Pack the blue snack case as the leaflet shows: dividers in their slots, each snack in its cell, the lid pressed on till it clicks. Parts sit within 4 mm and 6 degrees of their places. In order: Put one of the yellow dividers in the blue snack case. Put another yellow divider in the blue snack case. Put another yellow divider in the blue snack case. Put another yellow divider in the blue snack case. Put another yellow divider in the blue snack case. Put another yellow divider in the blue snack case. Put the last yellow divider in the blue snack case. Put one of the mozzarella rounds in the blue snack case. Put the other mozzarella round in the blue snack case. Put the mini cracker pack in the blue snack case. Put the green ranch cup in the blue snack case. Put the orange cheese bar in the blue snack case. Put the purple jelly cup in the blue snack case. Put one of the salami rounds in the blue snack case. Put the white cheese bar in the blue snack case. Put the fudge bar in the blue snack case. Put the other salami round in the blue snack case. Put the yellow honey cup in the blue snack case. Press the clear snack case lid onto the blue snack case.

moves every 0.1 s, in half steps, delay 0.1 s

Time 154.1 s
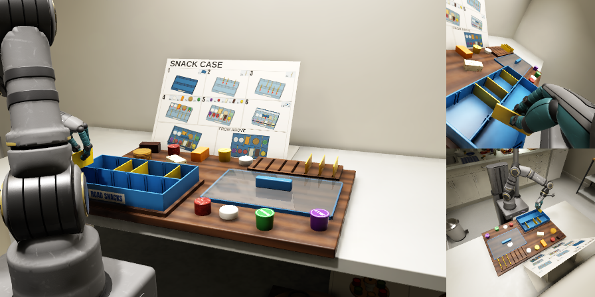C518 R423571475515597520593493465000t513534604i520543606m504545605e430498412

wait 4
R504500502
hold
hold
Rt504516493
R503498500
hold
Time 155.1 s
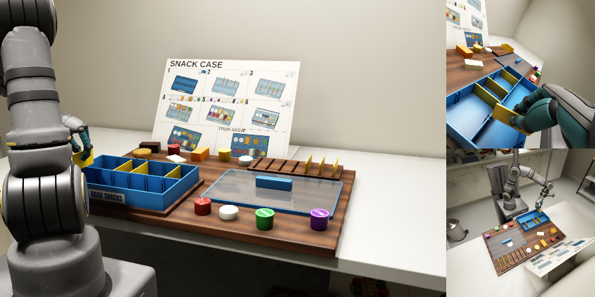C518 R423571475514597520593493465000t514534604i520543606m504545605e430498412

R503498500500502500500
R501502499499508499500
R500504500499512499500
R500506500499516499500
R500506500500518497500
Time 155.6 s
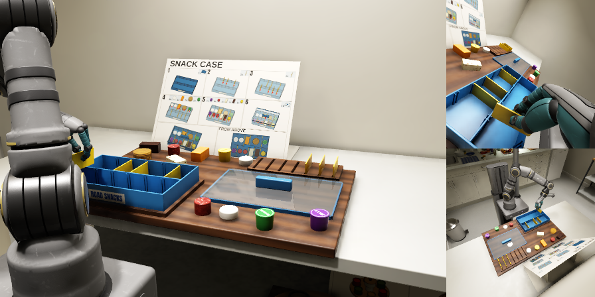C518 R423572475516597519592493462000t514534604i520543606m504545605e430499413

R500508500
R500510500
R501512501
R503512500
R503510500
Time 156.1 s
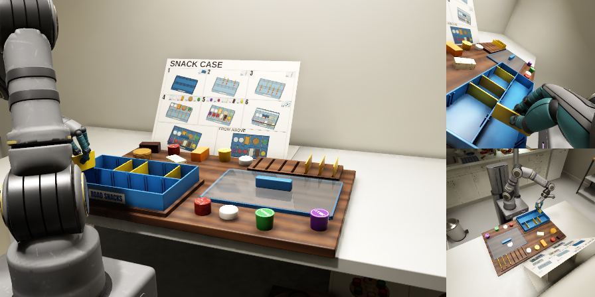C518 R423574475518597517589491455000t514534604i520543606m504545605e429500416

R501510499
R503508500
R501508501i497488495
R501510501503500500500
R503512500504500499500
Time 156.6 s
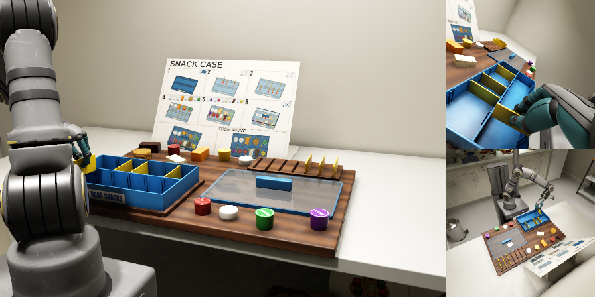C518 R423576475518597517589491455000t514534604i520543606m504545605e428501417

R501510499
hold
hold
hold
R503512497507500499500
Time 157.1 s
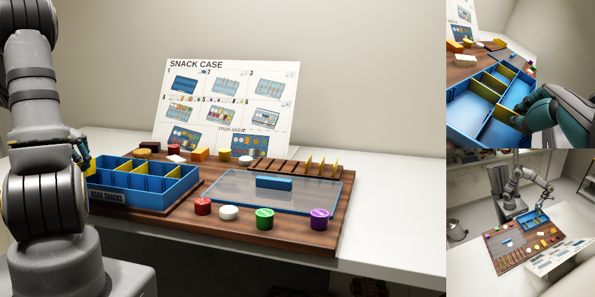C518 R423577475519596519589492454000t514534604i520543606m504545605e428501417

R503522494516500496500
R502530493517500495500
R502528496513500496500
R501526499e484504501
R503524500e482504501
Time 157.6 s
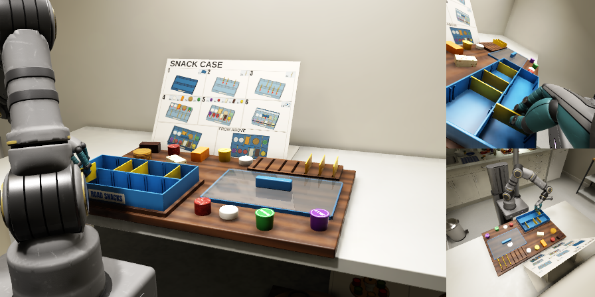C518 R423582474521594527588493454000t514533604i520543606m504545605e428501417

R503520500e482504501
R503514500e487504501
R503508500
hold
hold
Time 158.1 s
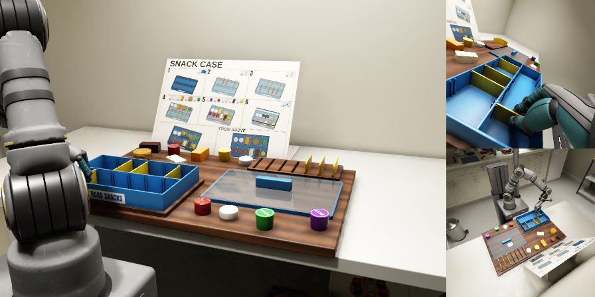C518 R423586474522594528588493454000t514533604i520542606m504544605e424501417

hold
Rt502508497i498494497m500498499
R503500500t499500500i500499500m500499500
Rt500499500i500501500m500501500
Rt500499500i500502501m500502500
Rt500498500m500503500
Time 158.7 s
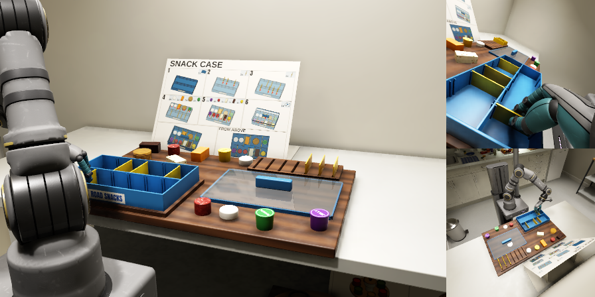C518 R423586474522594528588493454001t514531605i520543606m504546605e425501417

Rt500498500i500504501m500503500
Rt500493499i500507498m500506500
R500498500t500494500i499510499m500504500
Rt499497500i499508499m499503500
R503482500t499500500i499505500
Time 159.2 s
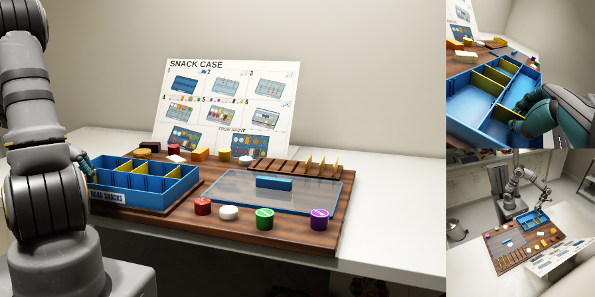C518 R423586474522594528588493454013t514525604i519550605m504551605e425501417

R506452500i499501500
R525432504
R558430509
R593448517501498501500
R618468520
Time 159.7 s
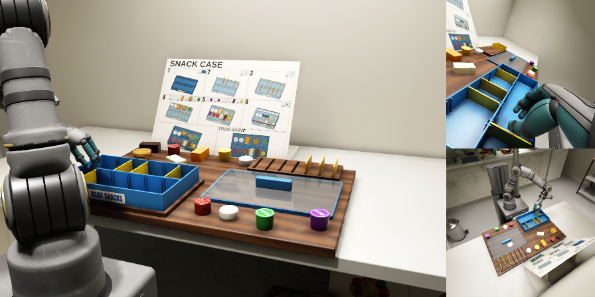C518 R430575476521594528589494454013t513526604i518553605m503552605e429498411

R631484522501496501500
R637494522
R639498522501496501500
R641500524
R641498524501496501500
